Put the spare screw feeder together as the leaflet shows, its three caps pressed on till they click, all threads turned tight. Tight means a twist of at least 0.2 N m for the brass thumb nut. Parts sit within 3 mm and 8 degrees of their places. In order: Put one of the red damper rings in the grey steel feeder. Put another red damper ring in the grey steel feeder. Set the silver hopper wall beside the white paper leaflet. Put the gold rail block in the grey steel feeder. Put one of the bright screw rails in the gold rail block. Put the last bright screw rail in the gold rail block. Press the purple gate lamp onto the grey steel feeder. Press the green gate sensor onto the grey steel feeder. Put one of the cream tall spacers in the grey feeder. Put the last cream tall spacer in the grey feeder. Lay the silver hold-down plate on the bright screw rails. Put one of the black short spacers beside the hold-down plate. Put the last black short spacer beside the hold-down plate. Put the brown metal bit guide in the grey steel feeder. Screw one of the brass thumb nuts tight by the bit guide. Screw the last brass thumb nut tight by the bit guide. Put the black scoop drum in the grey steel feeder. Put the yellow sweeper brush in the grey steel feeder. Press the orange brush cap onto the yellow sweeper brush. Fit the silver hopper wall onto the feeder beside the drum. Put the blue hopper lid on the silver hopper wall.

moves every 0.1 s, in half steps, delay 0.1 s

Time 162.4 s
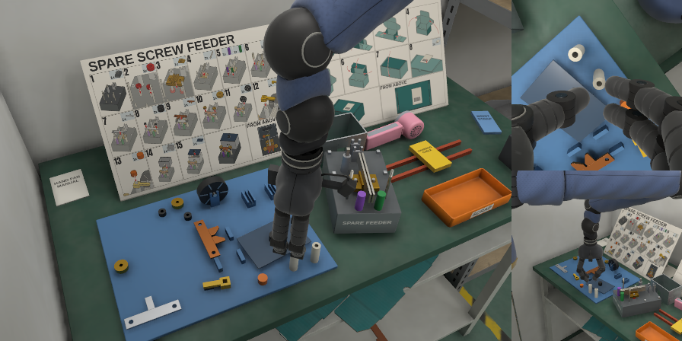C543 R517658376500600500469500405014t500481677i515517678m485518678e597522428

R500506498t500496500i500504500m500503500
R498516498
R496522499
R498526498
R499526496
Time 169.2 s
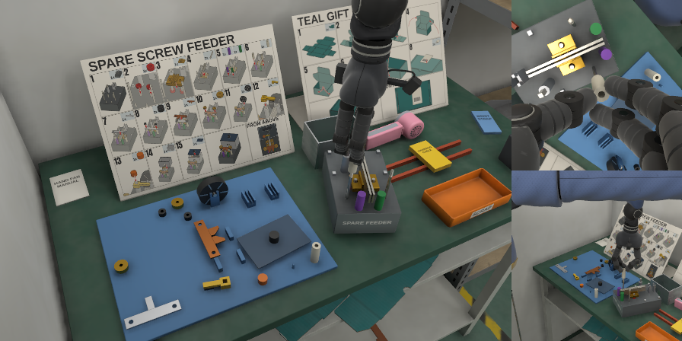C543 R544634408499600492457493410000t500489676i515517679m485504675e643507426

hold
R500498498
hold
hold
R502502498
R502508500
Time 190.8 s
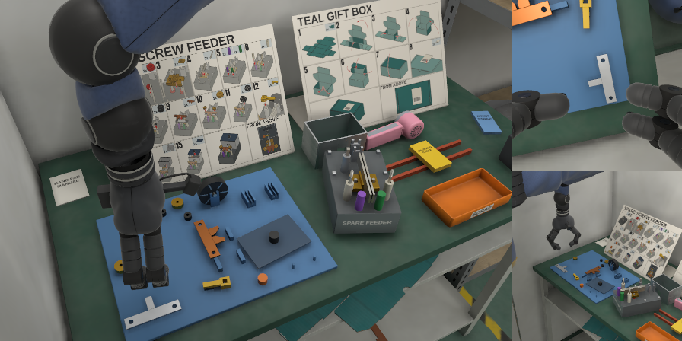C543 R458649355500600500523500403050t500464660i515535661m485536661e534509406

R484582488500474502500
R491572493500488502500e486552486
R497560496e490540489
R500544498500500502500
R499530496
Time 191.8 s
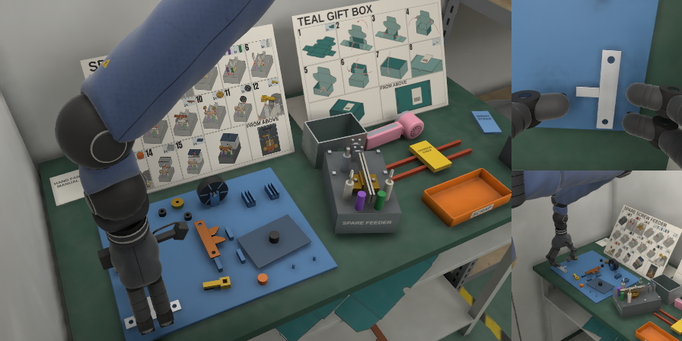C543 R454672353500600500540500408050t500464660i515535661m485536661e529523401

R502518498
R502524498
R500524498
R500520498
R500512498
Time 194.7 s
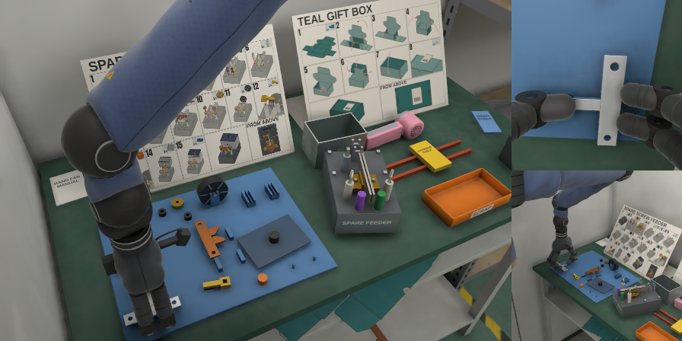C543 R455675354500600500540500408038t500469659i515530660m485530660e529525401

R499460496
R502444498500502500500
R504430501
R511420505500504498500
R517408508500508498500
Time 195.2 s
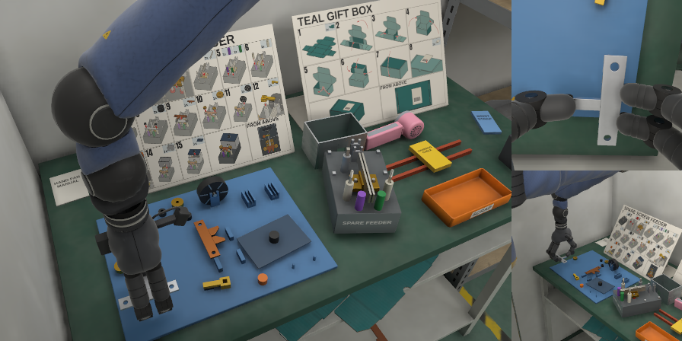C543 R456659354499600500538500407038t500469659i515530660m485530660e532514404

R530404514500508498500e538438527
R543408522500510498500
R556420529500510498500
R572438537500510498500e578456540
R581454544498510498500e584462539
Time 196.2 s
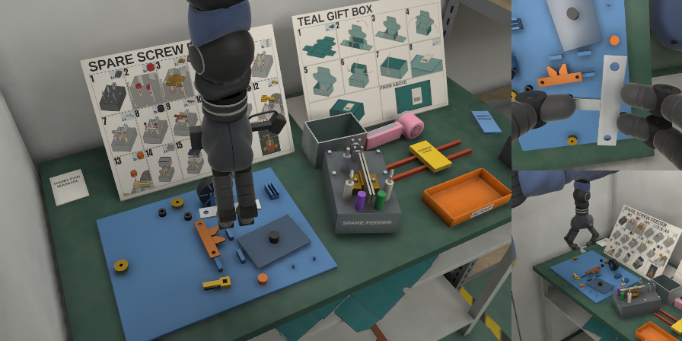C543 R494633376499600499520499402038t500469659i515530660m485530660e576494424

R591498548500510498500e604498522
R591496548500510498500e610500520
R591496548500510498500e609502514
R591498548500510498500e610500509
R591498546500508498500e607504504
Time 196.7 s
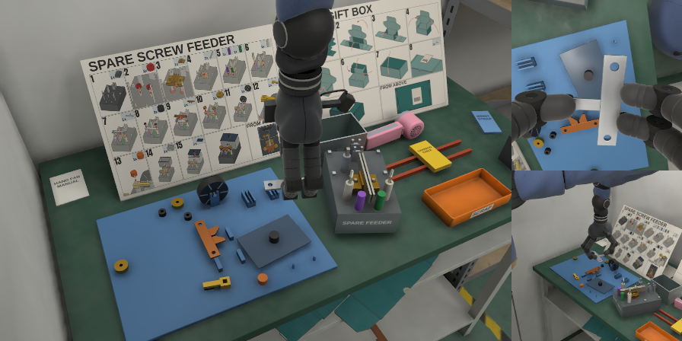C543 R520633390500600499510499401038t500469659i515530660m485530660e606493429

R591498548500510498500e611504499
R591500548500510498500e612504495
R589500547500508498500e612506491
R585506545500506498500e611526487
R576512542e605542484
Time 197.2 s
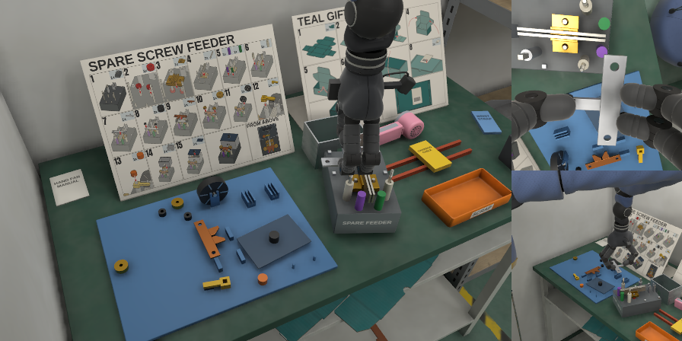C543 R545634404500600498503498400038t500469659i515530660m485530660e637496427

R561522532e579544485
R537532517
R517538506
R504532501e510534499
R502520498
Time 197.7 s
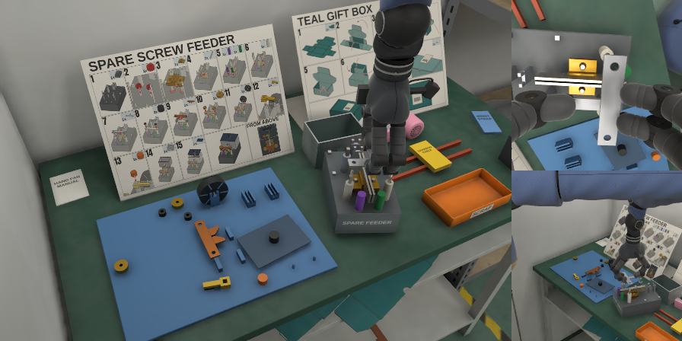C543 R555643410501600498502498400038t500469659i515530660m485530660e648506425

hold
hold
R499496496
hold
hold
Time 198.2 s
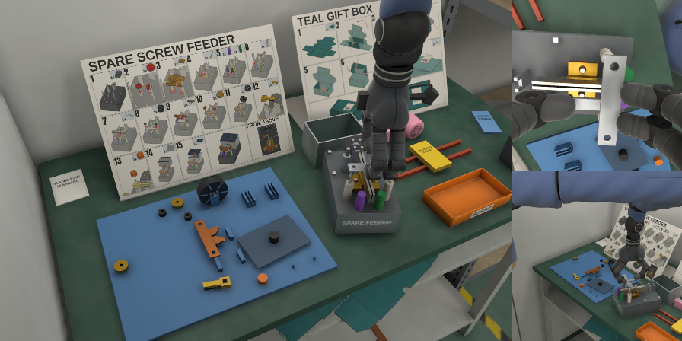C543 R556644410501600498502498400038t500469659i515530660m485530660e648507425

R498502498502500502500
R498504498
R500502498
R500500498
R499500496
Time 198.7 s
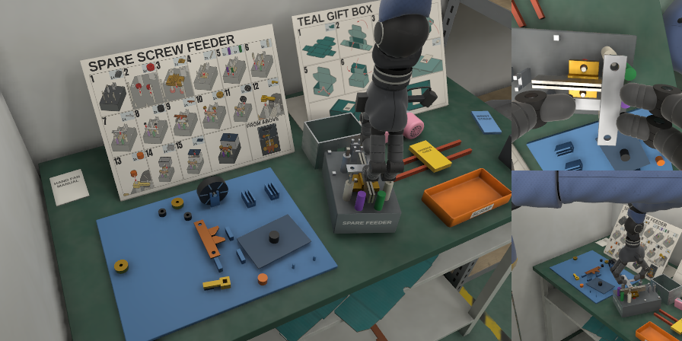C543 R555645410500600499502499400038t500469659i515530660m485530660e648507425

R499502496
R502504498
R502504498
hold
hold
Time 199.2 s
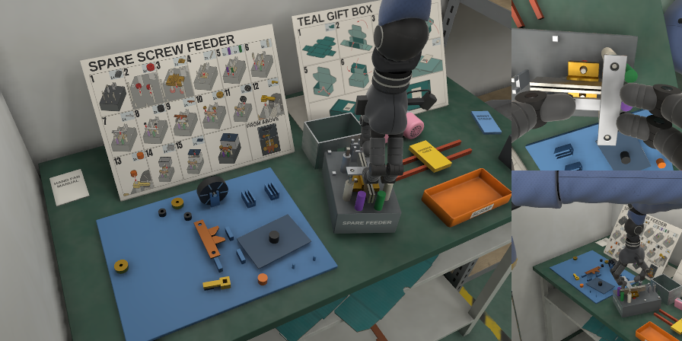C543 R555647410500600499502499400038t500469659i515530660m485530660e648508425

hold
R499504496
R500510498
R500514498
R500514498
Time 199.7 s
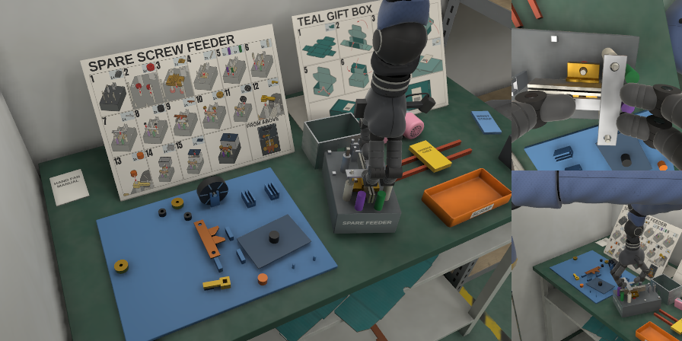C543 R555649410500600499502499400038t500469659i515530660m485530660e647509425

R501514496
R501512496
R502516498
R502518498
R502518498
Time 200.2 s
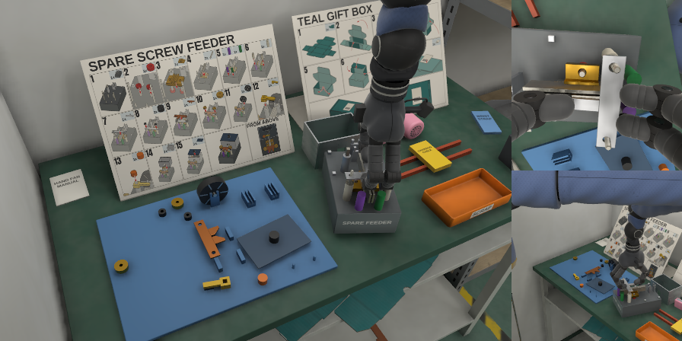C543 R555652410500600498502498400038t500469659i515529659m485529659e647511425

R500514498
Ri500496499m500496499
R499498496
hold
hold
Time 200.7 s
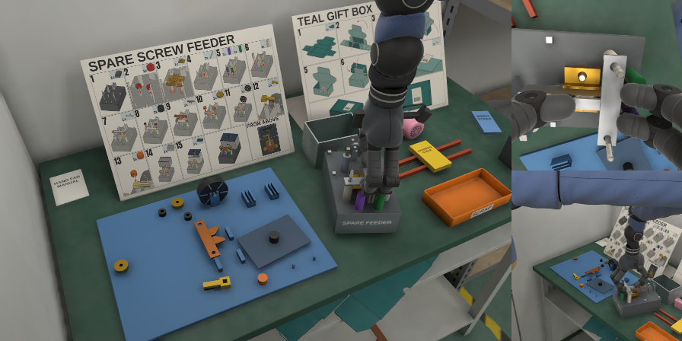C543 R555654410500600499502499400038t500469659i515529660m485530660e646512425

Rt500502499i500498499m500498499
Rt500501500i500501500m500501500
Rt500498500i500502500m500502500
Rt500497500i500503500m500503500
Rt500496500i500503500m500503500
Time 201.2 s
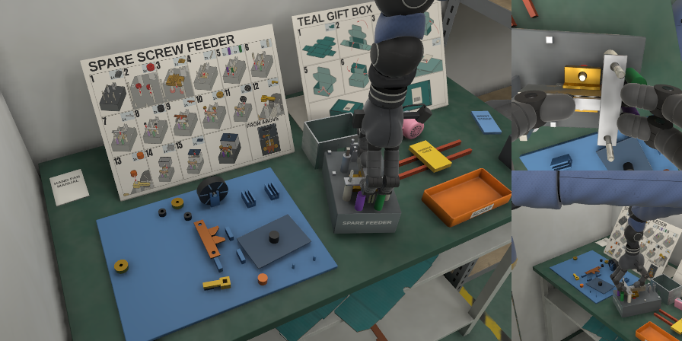C543 R555654410500600499502499400041t500468659i515531660m485531660e646512425

hold
hold
hold
R501490496
R499476496e508488499
R500460498e512478498
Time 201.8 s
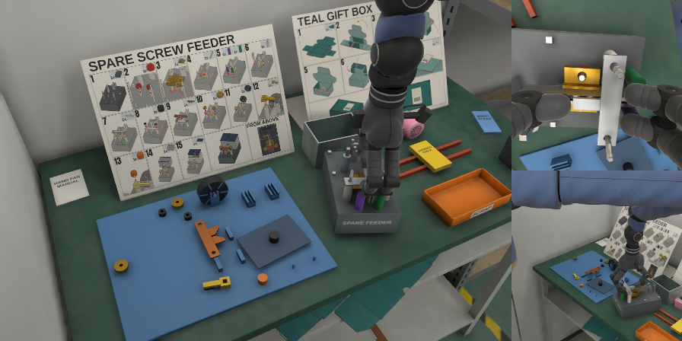C543 R555653410500600499502499400045t500465659i515533660m485533660e647511425

R500446498
R494436497
R479428497
R453438496
R419462495e424478518
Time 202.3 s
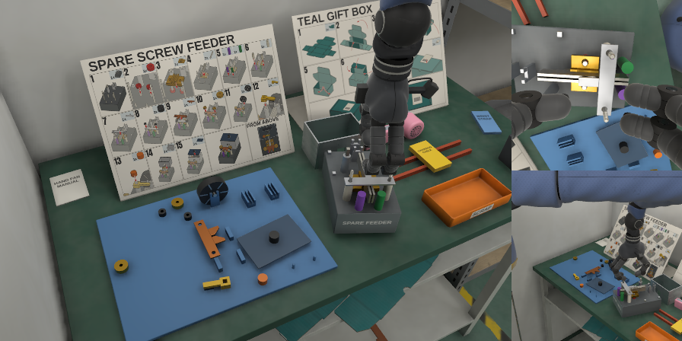C543 R552637410500600499502499400045t500465659i515533660m485533660e646504425

R397480496e394486520
R391488497e391492517
R393494496502502500500
R394494494
R396496494
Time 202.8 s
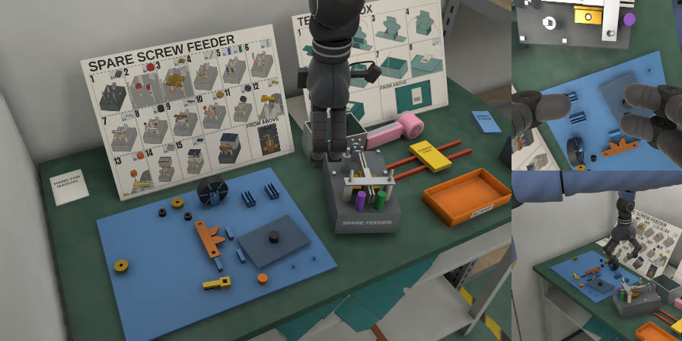C543 R523633410501600499501499400045t500465659i515533660m485533660e616501429

R396498494e403506499
R394498494e398502494
R392496494502500502500e400504489
R392496494e408506488
R395496496e405510483
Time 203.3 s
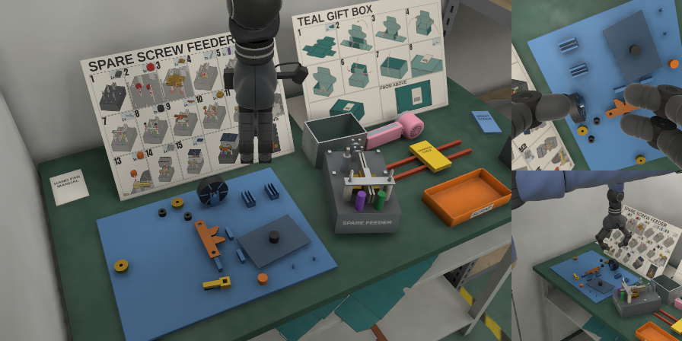C543 R494633409500600499501499400045t500465659i515533660m485533660e587502427

R395500496502502502500e404514479
R396510494e404516475
R400522493
R404538495
R417558497
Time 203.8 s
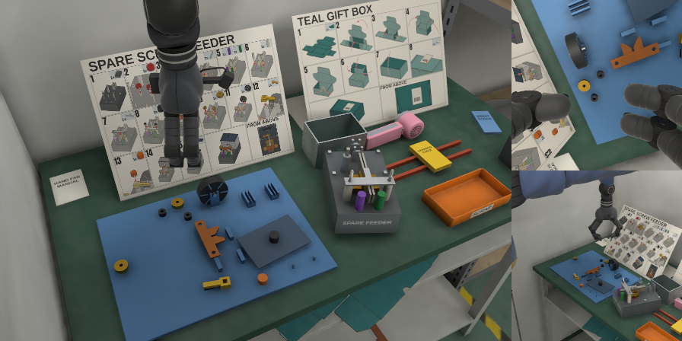C543 R465637408501600499500499400045t500465659i515533660m485533660e559507419

R433576497
R453584496
R471586496e456562474
R484578498e469552478
R494566497
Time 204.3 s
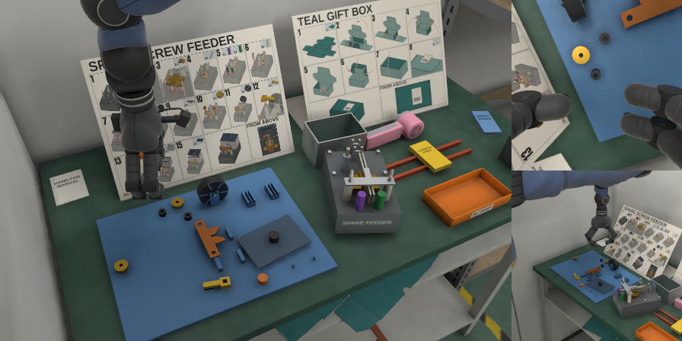C543 R450659408501600499500499400045t500465659i515533660m485533660e544522411

R500552498
R502538498502500502500
R500520498
R502508498
R502500498
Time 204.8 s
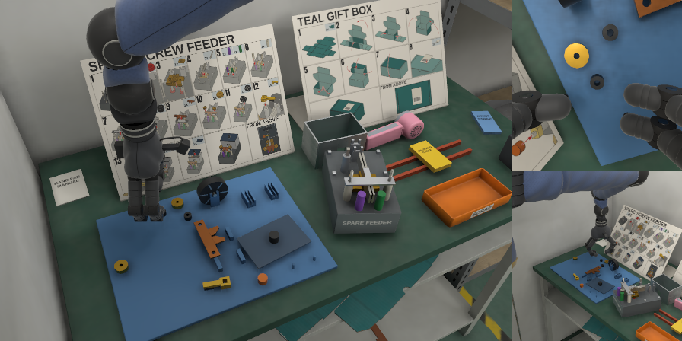C543 R449670408500600500500500400045t500465659i515533660m485533660e543528409

hold
hold
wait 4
Rt500507500i500492501m500492501
R502498498t500510500i500489501m500489501
Rt500511500i500489500m500489500
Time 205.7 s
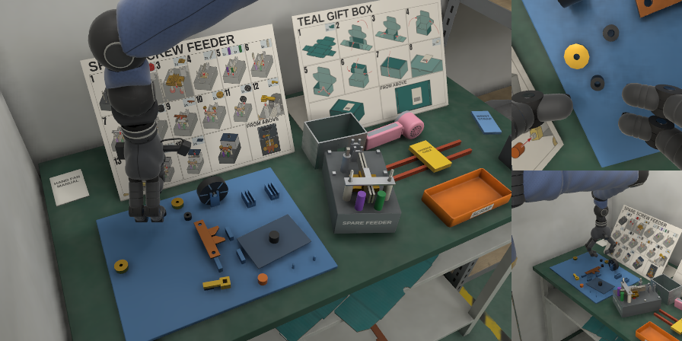C543 R449671408500600500500500400034t500471659i515527661m485527660e543528410

Rt500502499i500500499m500500499
R500496498t500499500i500497500m500497500
Rt500501500m500497500
Rt500503500
Rt500501500m500499500
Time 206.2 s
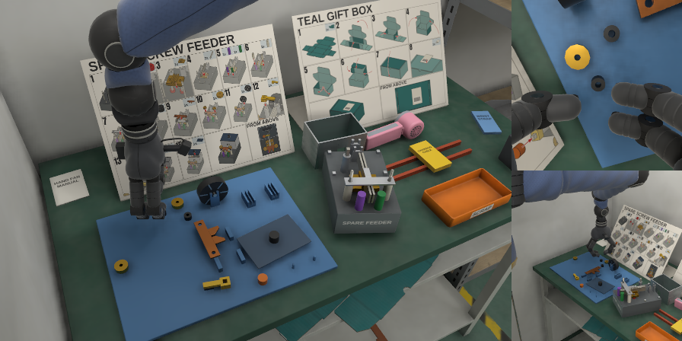C543 R449671408500600500500500400023t500476659i515521660m485521660e543528410

Rt500502499i500497499m500498499
Rt500500499i500499500m500499500
Rt500502499i500498499m500498499
Rt500501501i500501500m500500501
R502504498
R504514497
R504522497
R502526498
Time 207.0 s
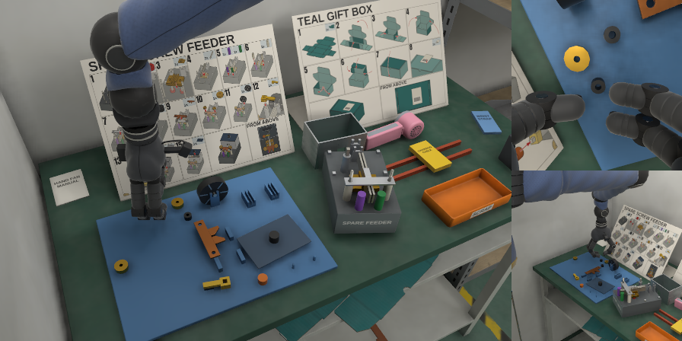C543 R450673408500600500500500400020t500478659i515520660m485520660e543531409

R500526498
R500520498
R501510496
hold
hold
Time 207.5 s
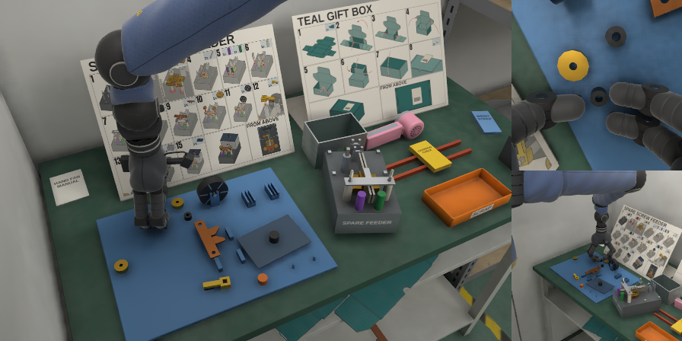C543 R450679408500600500500500400020t500478659i515520660m485520661e542534408

R500496498
hold
Rt500505500i500495500m500494500
hold
R498496498t500505500i500495500m500494500
Rt500504500i500495500m500494500
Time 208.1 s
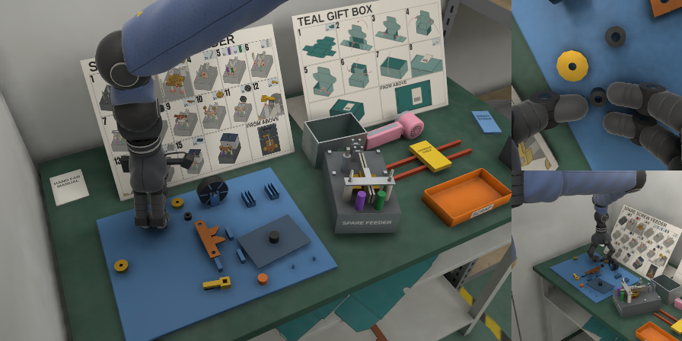C543 R450679408500600500500500400011t500482659i515516660m485515661e542534408

Rt500503500i500495500m500494500
Rt500499500i500501500m500494500
Rt500500499i500499499m500499499
Rt500502498i500498498m500500498
hold
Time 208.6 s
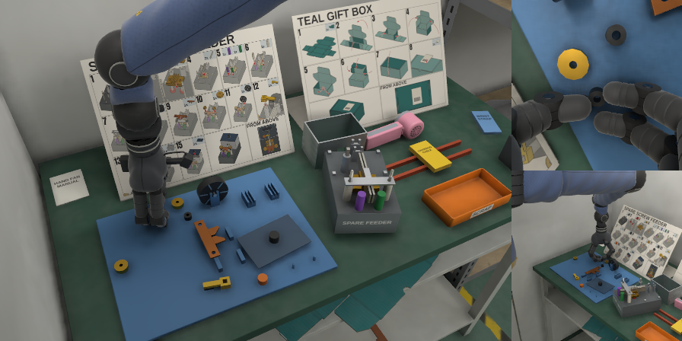C543 R449679408500600500500500400006t500484659i515515660m485509660e542534408

Rt500503499i500497499m500499499
hold
hold
R501484496i500496499
R501468496
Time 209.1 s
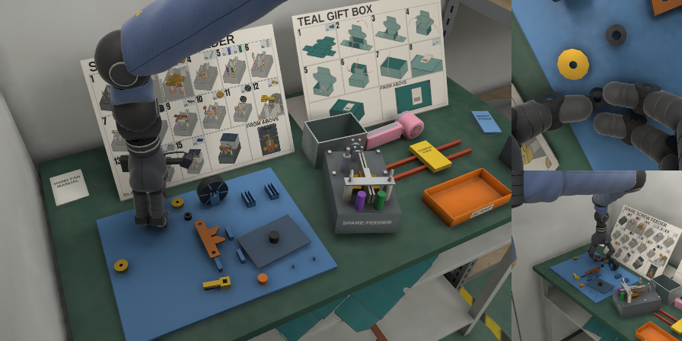C543 R449679408500600500500500400004t500484659i515515660m485508659e542533408

R500452498
R500442498e503464508
R504426497500502500500
R508410497500504500500
R516402498500508500500
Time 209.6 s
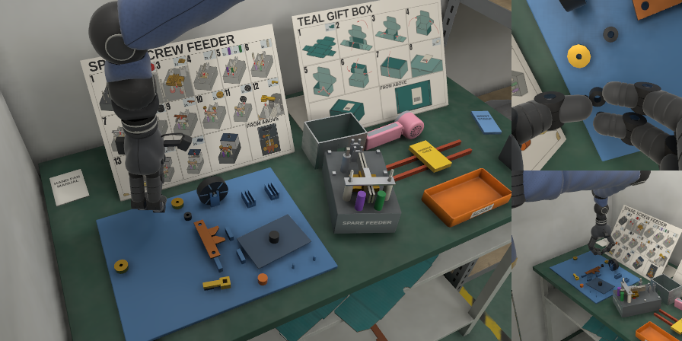C543 R450663408499600501499501400004t500484659i515514661m485508659e547522413

R530400498500512498500
R548406498500512498500e546444526
R564418495500512498500
R580436495500512498500
R593452498498512498500
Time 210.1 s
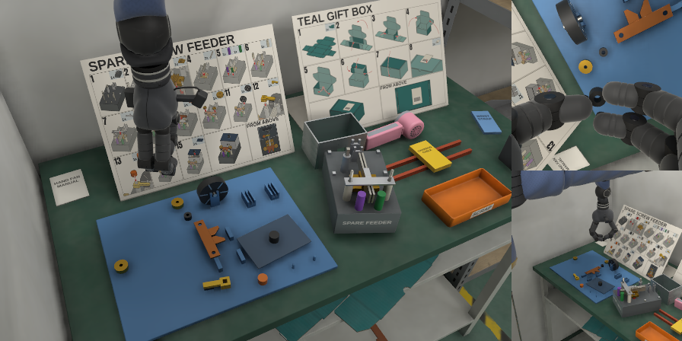C543 R462638408499600502489502401004t500484659i515514661m485508659e564507421

R603470498498512498500
R606486496498512498500
R606494496500512498500e594498522
R606496496500514498500e597496519
R606498494500514500500e599502513
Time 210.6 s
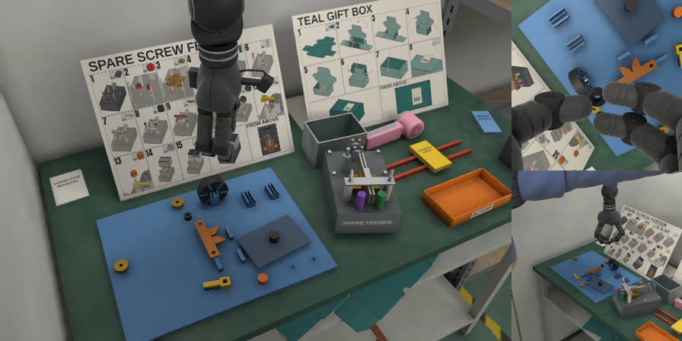C543 R491633408499600502477501403004t500484659i515514661m485508659e592504428

R606498494500512500500e602502510
R606498496498512498500
R606500496498512498500
R606504496500512498500
R602502496500510500500
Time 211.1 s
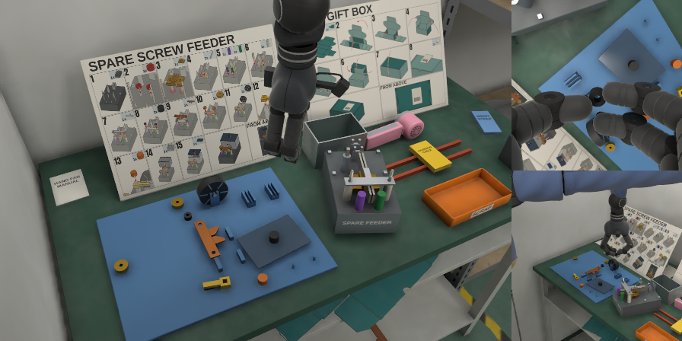C543 R521633407498600502465501406004t500484659i515514661m485508659e621505429

R596508495500506500500e595506489
R584514495e581508489
R556526496e555514493
R534538497
R514536498
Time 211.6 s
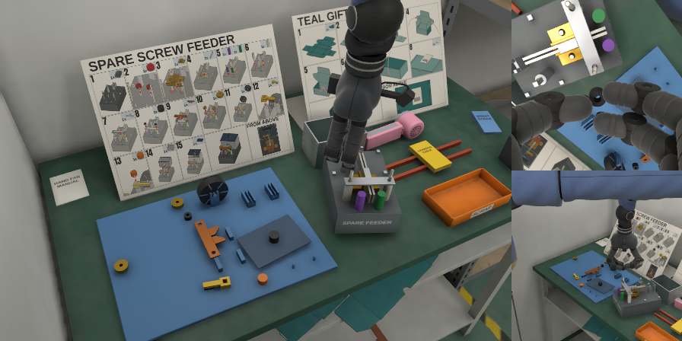C543 R543639407498600502462501408004t500484659i515514661m485508659e639508427

R504528497500500498500
R499514496
Rt500502499i500496497
hold
hold
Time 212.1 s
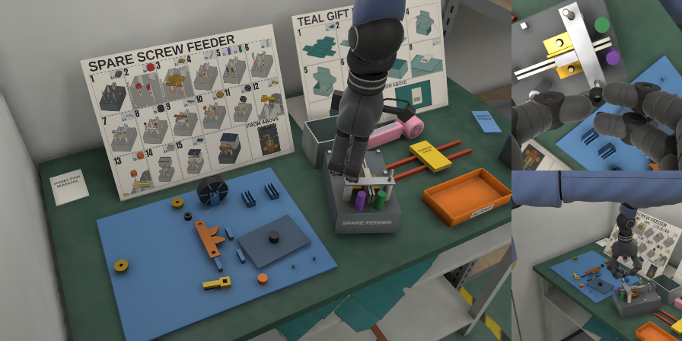C543 R544644407499600502462501408004t500484659i515514660m485508659e639510427

R502498498498500500500
R502498498496500501500
hold
R499498496
R499500496
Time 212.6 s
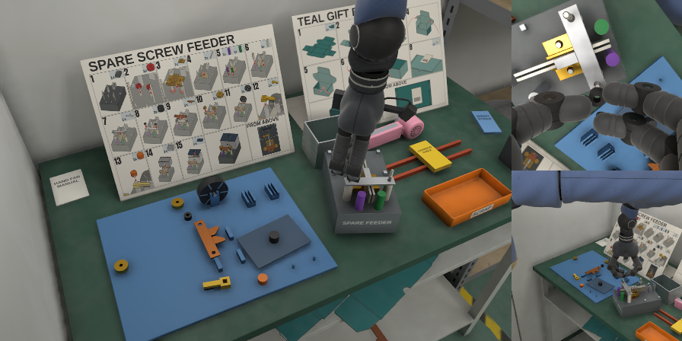C543 R544644407499600500462499408004t500484659i515514660m485508659e639511427

R499502496
R499504496
R500504498
R500502498
hold
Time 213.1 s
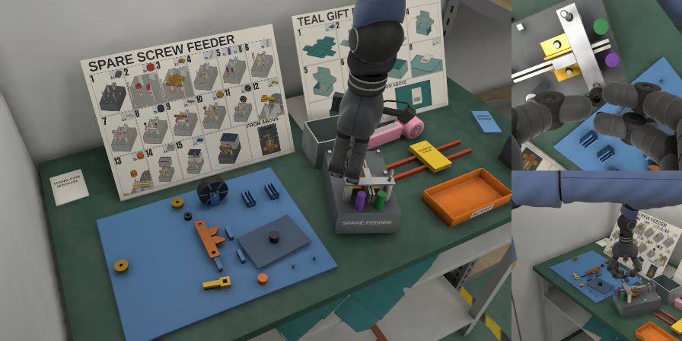C543 R544646407499600500462499408004t500484659i515514660m485508659e639511427

hold
hold
R499502496
R499510496
R500514498
R500516498
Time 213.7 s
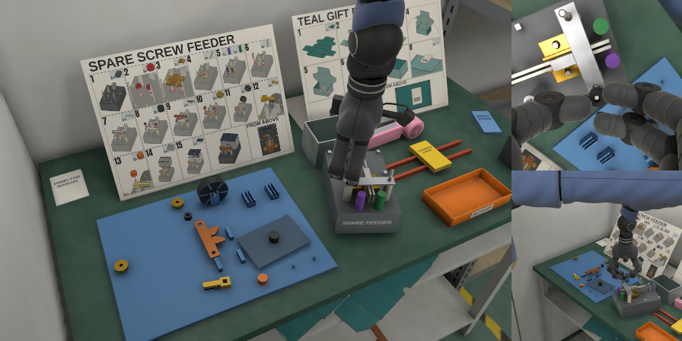C543 R544648407499600500462499408004t500484659i515514660m485508659e638513427

R499512496
R499508496
R500506498
R502504498
R501502496
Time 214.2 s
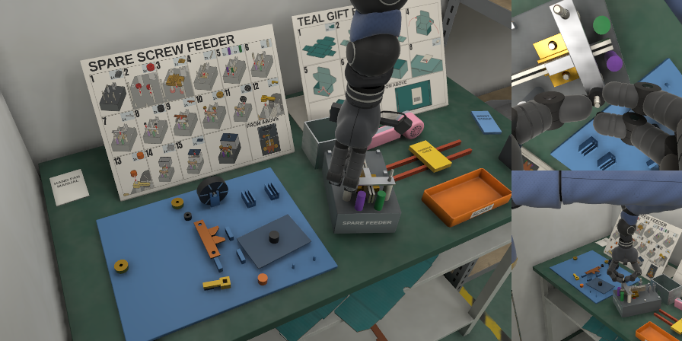C543 R544651407499600500462499408005t500484659i515514660m485508659e638514427

R499502496
hold
hold
Rt500501499i500497498
Rt500501500i500499500
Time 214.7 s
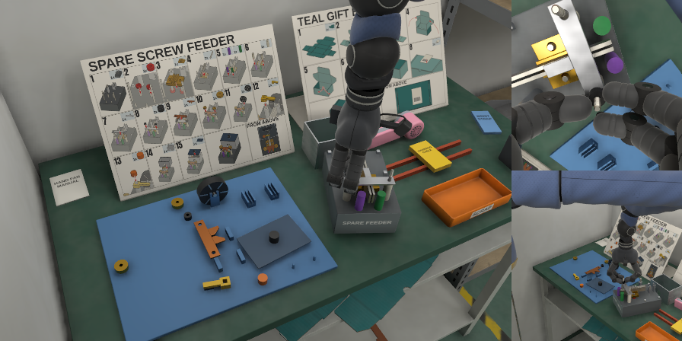C543 R544652407499600500462499408005t500484659i515514660m485508659e638515427

Rt500499500i500501500m500501500
Rt500498500i500503500m500503500
Rt500496500i500504500m500504500
Rt500495500i500505500m500505500
Rt500496500m500509501
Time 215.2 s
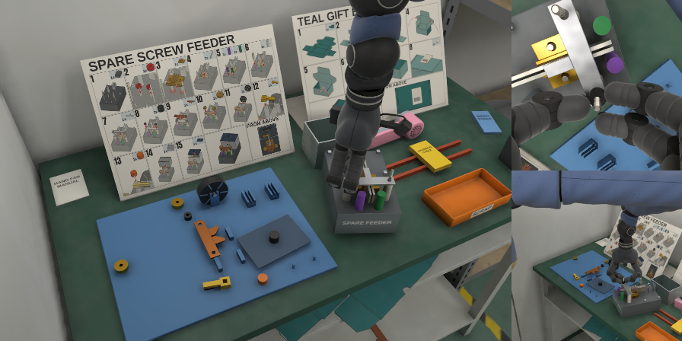C543 R544652407499600500462499408011t500481659i515517660m485511659e638515427

Rm500508501
hold
hold
hold
hold
R500494498
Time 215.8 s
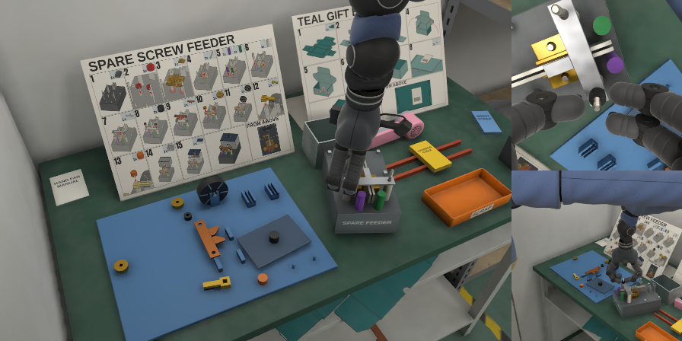C543 R544652407499600500462499408020t500478659i515520660m485520660e638515427

R500484498e502490500
R499470496e504482499
R499456496
R497444496500502500500
R483438496
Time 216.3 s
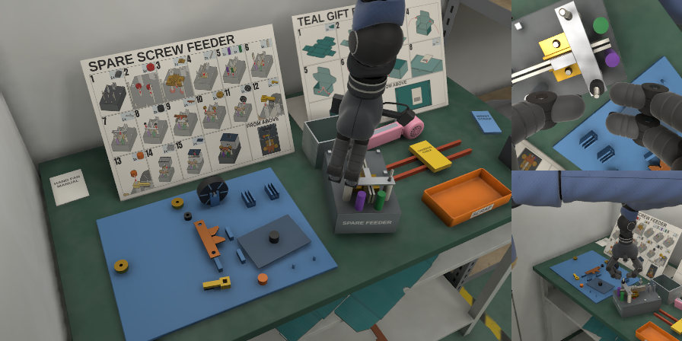C543 R544643407498600500461499408020t500478659i515520660m485520660e640510427

R463440497500506498500
R431456495500518498500e437482513
R406476494500528498500
R394486494500532498500
R394492494500534498500e398502508
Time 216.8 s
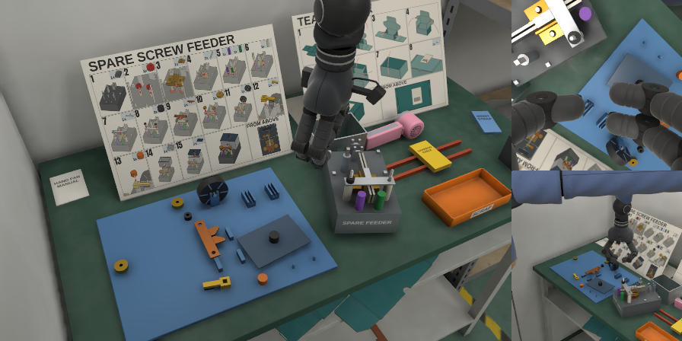C543 R524633406499600500444499417020t500478659i515520660m485520660e621506429

R398494492502534500500e400506503
R398494492502534500500e401508499
R398498492500536500500e402510495
R396502494502536502500
R396506494502534502500
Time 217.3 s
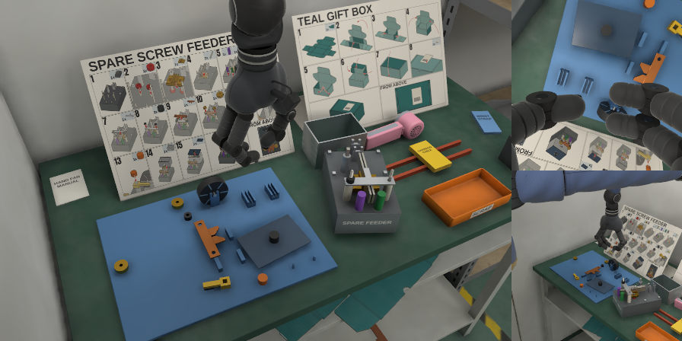C543 R495634405500600500420500441020t500478659i515520660m485520660e592508428

R398514492502534500500
R404530493502534500500
R412544494502532502500e414542475
R431564495502522502500e430546475
R451582495502514502500e446554477
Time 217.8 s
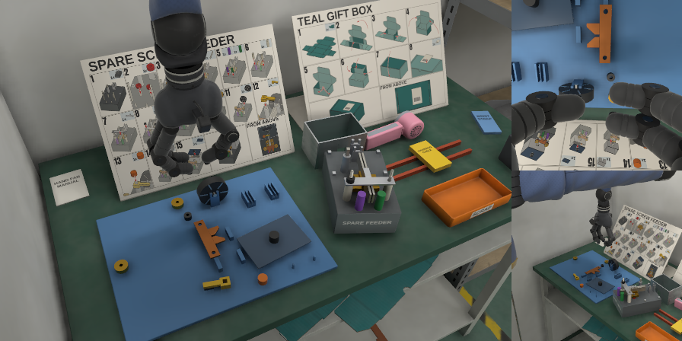C543 R469644404501600500406501467020t500478659i515520660m485520660e567517422

R475588497
R494582499
R502570498
R504558497
R502542500
